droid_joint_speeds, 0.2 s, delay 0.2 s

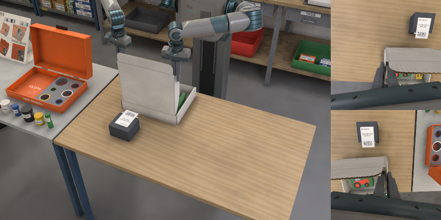R joints 127 32 -126 93 -60 76 59, 634 -219 1093, 0 -1 -100, -19 -98 0, 8. L joints 116 23 -108 89 -66 84 72, 636 97 1093, 0 0 -100, 19 -98 0, 8. Torso joints 693. Base. Camera 1958 737 2183, -66 -35 -66, -45 89 -3

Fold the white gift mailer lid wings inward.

[-0.01, 0.01, 0.03, 0.00, -0.02, 0.02, 0.01, 0.94, -0.01, 0.00, 0.01, -0.03, 0.03, 0.02, -0.02, 0.94, 0.000, 0.000, 0.000, 0.00]
